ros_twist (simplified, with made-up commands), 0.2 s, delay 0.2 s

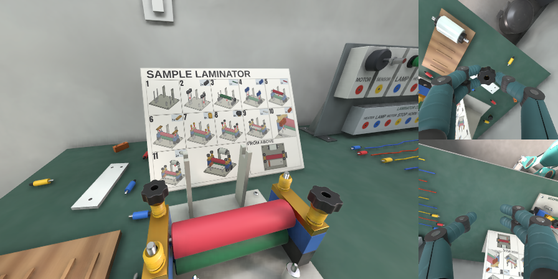R 339 -386 248, 1 0 -100, -49 87 0, 38, tips 0 -28 145, 12 27 147, -12 27 147. L 386 384 223, 0 0 -100, 71 71 0, 20, tips 0 18 145, 12 -20 147, -12 -18 146. Base. Head 0 26. Camera 200 0 266, 90 0 -44, 0 -100 0

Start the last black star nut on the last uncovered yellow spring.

right_twist: {linear: {x: 0.000, y: 0.000, z: 0.000}, angular: {x: 0.00, y: 0.00, z: 0.00}}
right_gripper: {position: 0.038}
right_thumb: {thumb_x: 0.000, thumb_y: 0.000, thumb_z: 0.000}
right_index: {index_x: 0.000, index_y: 0.000, index_z: 0.000}
right_middle: {middle_x: 0.000, middle_y: 0.000, middle_z: 0.000}
left_twist: {linear: {x: 0.000, y: 0.000, z: 0.000}, angular: {x: 0.00, y: 0.00, z: 0.00}}
left_gripper: {position: 0.004}
left_thumb: {thumb_x: 0.000, thumb_y: 0.000, thumb_z: 0.000}
left_index: {index_x: 0.000, index_y: 0.000, index_z: 0.000}
left_middle: {middle_x: 0.000, middle_y: 0.000, middle_z: 0.000}
cmd_vel: {linear: {x: 0.002, y: 0.023}, angular: {z: 0.50}}
head: {pan: 0.00, tilt: 0.00}
